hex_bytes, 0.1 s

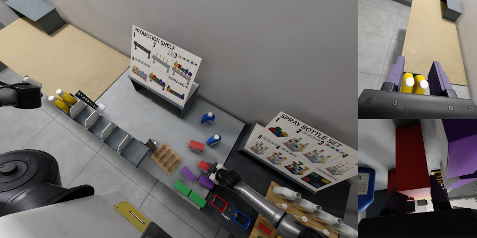R 166 883 38, -45 82 36, -62 1 -79, 41. L -642 517 348, -70 46 55, 56 -13 82, 44. Base. Head 34 69. Camera 1799, 0 93 36, 100 0 0

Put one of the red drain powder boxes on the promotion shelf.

800800800800800800AE5800800800800800800877800800800800800
